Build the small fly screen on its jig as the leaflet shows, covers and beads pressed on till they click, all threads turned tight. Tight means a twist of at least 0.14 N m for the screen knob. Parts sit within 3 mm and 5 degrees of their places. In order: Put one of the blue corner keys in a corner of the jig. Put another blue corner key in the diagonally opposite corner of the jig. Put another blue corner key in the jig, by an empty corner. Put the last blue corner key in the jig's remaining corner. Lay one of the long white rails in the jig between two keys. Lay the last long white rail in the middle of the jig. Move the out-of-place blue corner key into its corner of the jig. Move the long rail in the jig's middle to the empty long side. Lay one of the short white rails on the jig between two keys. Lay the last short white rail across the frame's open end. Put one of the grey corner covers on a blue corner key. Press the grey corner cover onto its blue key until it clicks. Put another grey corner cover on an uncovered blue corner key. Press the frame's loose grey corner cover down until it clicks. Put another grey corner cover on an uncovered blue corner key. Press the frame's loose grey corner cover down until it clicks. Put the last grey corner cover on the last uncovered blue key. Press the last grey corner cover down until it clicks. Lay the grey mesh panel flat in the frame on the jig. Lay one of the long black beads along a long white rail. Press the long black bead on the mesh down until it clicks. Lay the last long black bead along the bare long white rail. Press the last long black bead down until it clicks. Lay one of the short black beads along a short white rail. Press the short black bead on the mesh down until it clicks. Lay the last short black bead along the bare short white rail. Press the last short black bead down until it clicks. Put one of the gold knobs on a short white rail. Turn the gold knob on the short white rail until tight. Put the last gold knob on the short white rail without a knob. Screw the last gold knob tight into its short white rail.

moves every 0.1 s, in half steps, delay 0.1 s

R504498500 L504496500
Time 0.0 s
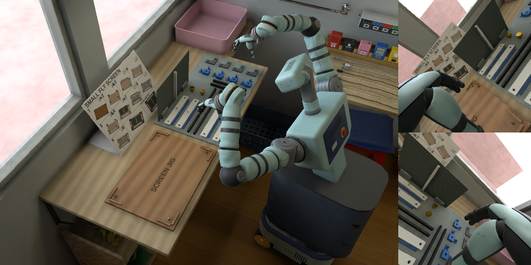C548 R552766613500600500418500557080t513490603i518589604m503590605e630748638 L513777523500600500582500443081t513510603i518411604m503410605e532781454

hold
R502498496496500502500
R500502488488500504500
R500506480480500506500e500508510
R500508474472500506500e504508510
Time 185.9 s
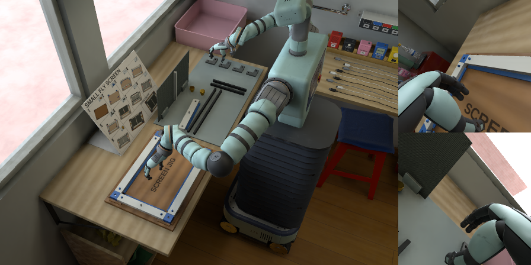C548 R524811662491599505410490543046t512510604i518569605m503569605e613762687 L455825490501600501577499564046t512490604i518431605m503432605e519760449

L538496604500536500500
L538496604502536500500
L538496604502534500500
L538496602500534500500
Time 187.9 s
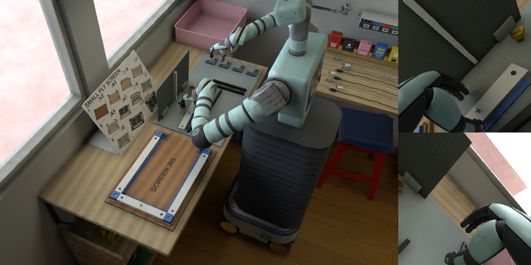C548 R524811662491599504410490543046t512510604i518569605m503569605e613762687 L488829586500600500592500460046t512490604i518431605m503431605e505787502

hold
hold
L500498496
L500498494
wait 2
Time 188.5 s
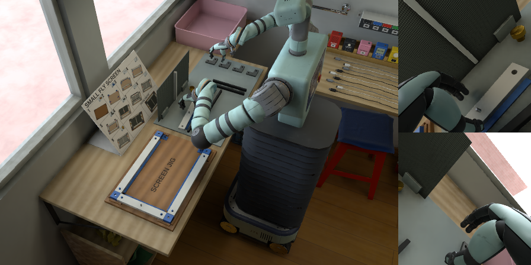C548 R524811662491599504410490543046t512510604i518569605m503569605e613762687 L488829586500600500591500460046t512490604i518431605m503431605e504786501

hold
L502518498502500498500
L500536498
L500536498
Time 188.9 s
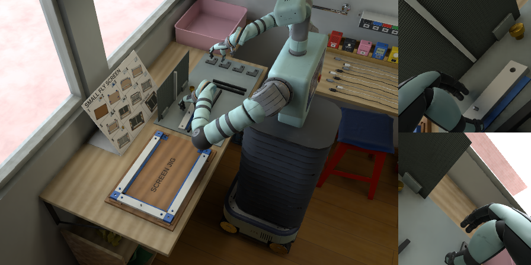C548 R524811662491599504410490543046t512510604i518569605m503569605e613762687 L488832586501600500591499460046t512490604i518431605m503431605e505787501

L502526500e504504502
L502514500e500500502
L500502498e500498502
hold
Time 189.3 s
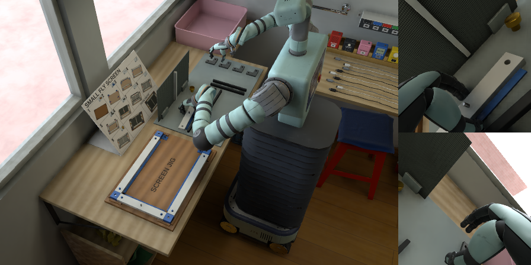C548 R524811662491599504410490543046t512510604i518569605m503569605e613762687 L488837586501600500591500460046t512490604i518431605m503431605e506788501

hold
Lt500497500i500503500m500503500
Lt500494500i500505500m500505500
Li500505500
Lt500495500i500505500m500505500
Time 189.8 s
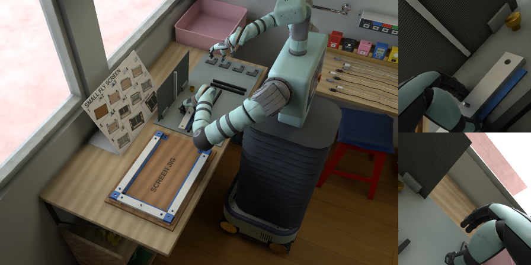C548 R524811662491599504410490543046t512510604i518569605m503569605e613762687 L488837586501600500592500460039t513487604i518435605m503435605e506788501

Lt500496500i500505500m500505500
Lt500496500i500505500m500505500
Lt500501500i500502500m500505500
Lt501500500m501500500
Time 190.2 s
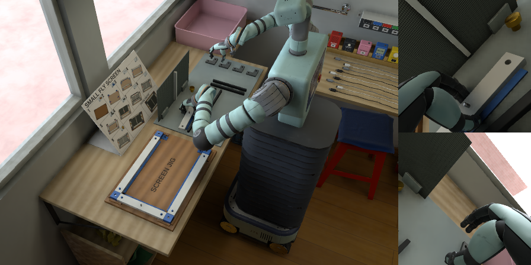C548 R524811662491599504410490543046t512510604i518569605m503569605e613762687 L488837586501600500592500460031t513483605i518439605m503440605e506788501

Lt500494499i500503499m500501499
Lt501488498i499507499m500503499
L502494498t501485497i499509498m500505499
L502474498
L500454494500506500500t501486497i500510498m500506499
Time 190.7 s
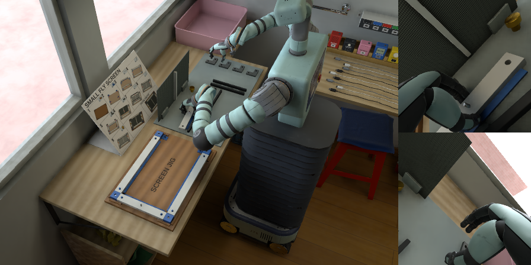C548 R524811662491599504410490543046t512510604i518569605m503569605e613762687 L488836586501600500591499460028t513481604i517440605m503441605e506788501

L500452488500518500500
L498458480500530502500m500506498
L498466472502534500500t501485496
L498474468502536500500
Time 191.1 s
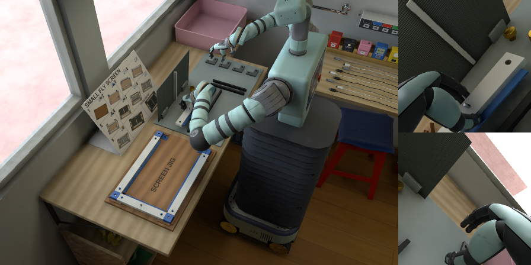C548 R524811662491599504410490543046t512510604i518569605m503569605e613762687 L488827583500600500584500445027t513481604i518441605m503442605e503783496

L496480464500536500500
L496484462500536500500e488452448
L496486462500536500500e492452450
L496488460500536498500
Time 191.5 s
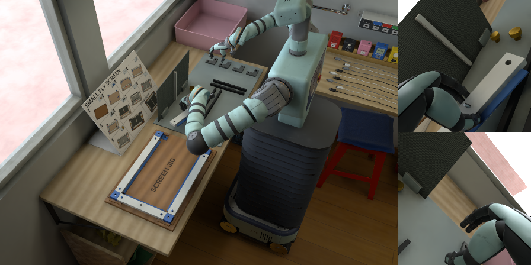C548 R524812662491599504410490543046t512510604i518569605m503569605e613762687 L487824575500600501566501425027t513481604i518441605m503442605e501774484

L496492460500536498500
L496494460500536500500
L496494460500536500500
L496494460500536500500
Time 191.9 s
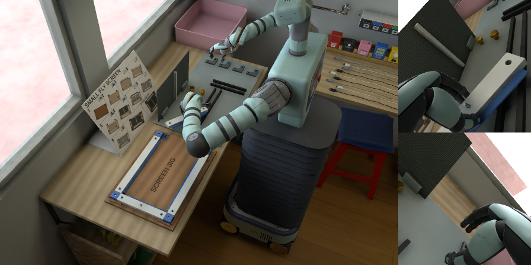C548 R524811662491599504410490543046t512510604i518569605m503569605e613762687 L486822567501600500542500409027t513481604i518441605m503442605e501765474

L496496460500536500500
L496494460500536500500
L496494460498536500500
L496494460500536500500
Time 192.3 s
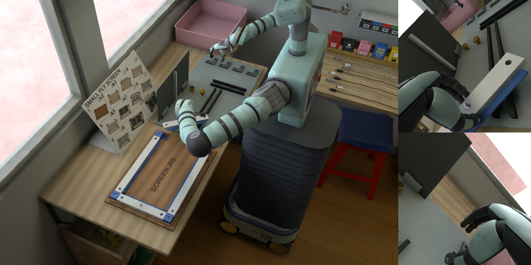C548 R524811662491599504410490543046t512510604i518569605m503569605e613762687 L485822558501600500516500401027t513481604i518441605m503442605e502756468

L496496460500536500500
L496496460500536500500
L496496460500538500500
L498498460500538500500
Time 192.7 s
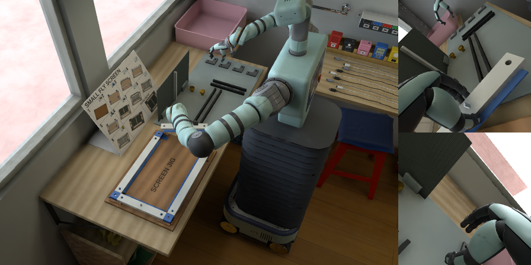C548 R524811662491599504410490543046t512510604i518569605m503569605e613762687 L483821549501600500489500401027t513481604i518441605m503442605e503751464

L498500462500536500500
L498502462500536500500
L498506464500536502500
L498512466500534502500
